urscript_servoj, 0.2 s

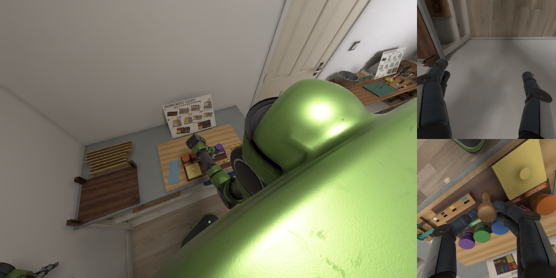R joints 12 0 89 -32 -112 -57, 406 -345 138, 2 0 -100, 78 62 2, 24, tips 0 -22 145, 12 19 146, -12 20 147. L joints 35 10 95 -39 -111 -75, 408 530 242, 11 8 -99, -86 50 -6, 126, tips 0 75 145, 12 -74 147, -12 -74 147. Torso joints 835. Base. Head -45 55. Camera 85 -49 1030, 40 -40 -82, -70 -71 0
servoj([0.2165, 0.0049, 1.5621, -0.5613, -1.9617, -0.9995]) # right
rq_move(206) # right
set_thumb([0.000, -0.022, 0.145]) # right
set_index([0.012, 0.019, 0.146]) # right
set_middle([-0.012, 0.020, 0.147]) # right
servoj([0.6154, 0.1735, 1.6662, -0.6771, -1.9451, -1.3133]) # left
rq_move(0) # left
set_thumb([0.000, 0.075, 0.145]) # left
set_index([0.012, -0.074, 0.147]) # left
set_middle([-0.012, -0.074, 0.147]) # left
set_torso([0.835])
set_base([0.000, 0.000, 0.0000])
set_head([-0.7800, 0.9639])

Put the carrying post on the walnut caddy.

servoj([0.2303, 0.0188, 1.5477, -0.5329, -2.0005, -0.9422]) # right
rq_move(237) # right
set_thumb([0.000, -0.012, 0.142]) # right
set_index([0.012, 0.009, 0.142]) # right
set_middle([-0.012, 0.009, 0.142]) # right
servoj([0.6158, 0.1723, 1.6686, -0.6773, -1.9456, -1.3141]) # left
set_base([0.000, 0.000, -0.0002])
